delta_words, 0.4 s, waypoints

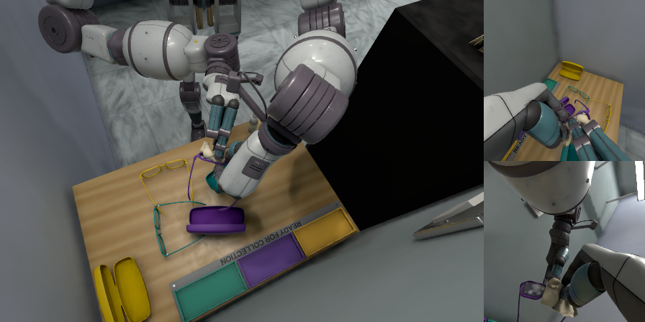R -21 481 254, -13 51 -85, 5 -85 -52, 0, tips 21 48 153, 25 67 155, 9 56 79. L -1 507 230, -22 85 48, 32 -40 86, 0, tips 21 -47 152, 35 -64 155, 9 -65 154. Base. Camera 743, 6 90 43, 100 -6 0

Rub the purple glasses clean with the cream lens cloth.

R left 1 down 1 away 1 tipaway 0t502513496i502488496m500500501 L up 2 tipaway 0t503474489i495515494m498512494 B500500500
